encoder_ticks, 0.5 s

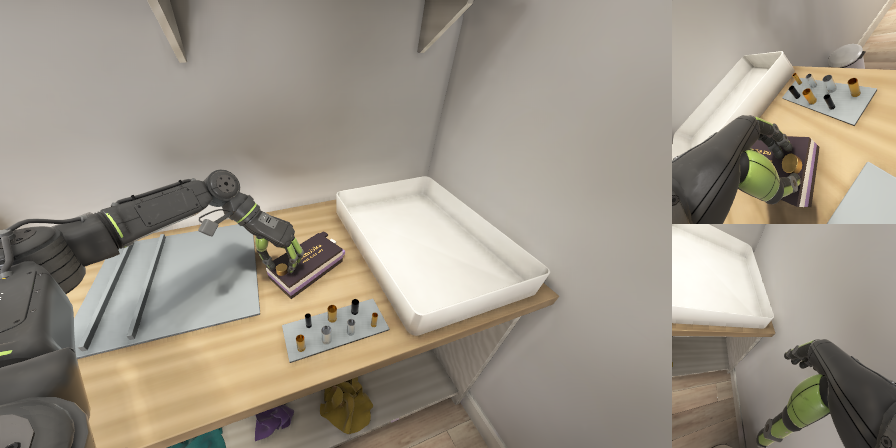R joints 90 82 -61 134 -99 87 -130, 378 -303 243, 0 0 -100, 100 0 0, 96, tips 15 -12 123, 21 106 124, 4 106 125, -13 107 122, -28 104 102. L joints 72 67 -76 83 120 -69 -67, 472 333 70, -2 -5 -100, -27 96 -5, 31, tips 17 -24 124, 24 -71 126, 6 -68 124, -10 -43 56, -22 -41 51. Torso joints 343. Base. Camera 101 34 546, 73 31 -61, 39 -92 0
3066,2983,1352,3568,917,3039,574,96,15,-12,123,21,106,124,4,106,125,-13,107,122,-28,104,102,2862,2814,1184,2995,3415,1261,1288,31,17,-24,124,24,-71,126,6,-68,124,-10,-43,56,-22,-41,51,343,0,0,2048

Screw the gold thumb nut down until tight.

3066,2982,1351,3567,916,3039,574,96,15,-12,123,21,106,124,4,106,125,-13,107,122,-28,104,102,2850,2952,1141,3287,2999,1564,2069,34,16,-23,124,24,-71,125,6,-71,126,-10,-41,63,-21,-39,56,343,0,0,2048
